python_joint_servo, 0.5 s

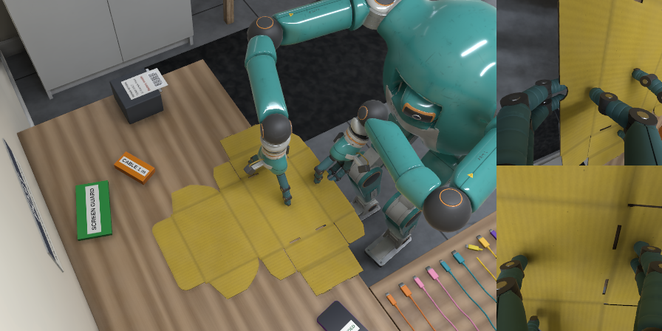R joints 105 46 -72 87 -93 89 -26, 552 -84 16, -1 0 -100, -1 -100 0, 126, tips 0 -75 145, 12 74 147, -12 74 147. L joints 110 40 -83 126 -122 90 106, 432 -6 22, 45 -6 -89, 89 -11 45, 27, tips 0 21 145, 12 -22 147, -12 -24 147. Torso joints 380. Base. Camera 1042 440 1199, -33 -43 -84, -81 59 2
right.servo_j([1.832, 0.807, -1.250, 1.513, -1.623, 1.551, -0.454])
right.gripper.move(0.126)
right.move_thumb(0.000, -0.075, 0.145)
right.move_index(0.012, 0.074, 0.147)
right.move_middle(-0.012, 0.074, 0.147)
left.servo_j([1.927, 0.693, -1.441, 2.202, -2.134, 1.564, 1.846])
left.gripper.move(0.027)
left.move_thumb(0.000, 0.021, 0.145)
left.move_index(0.012, -0.022, 0.147)
left.move_middle(-0.012, -0.024, 0.147)
torso.move(0.380)
base.move(0.000, 0.000, 0.000)

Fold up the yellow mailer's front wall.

right.servo_j([1.816, 0.805, -1.257, 1.507, -1.627, 1.537, -0.462])
right.move_index(0.012, 0.072, 0.147)
right.move_middle(-0.012, 0.075, 0.146)
left.servo_j([1.991, 0.729, -1.357, 2.096, -2.020, 1.550, 1.704])
left.gripper.move(0.014)
left.move_thumb(0.000, 0.022, 0.145)
left.move_index(0.012, -0.018, 0.146)
left.move_middle(-0.012, -0.018, 0.146)
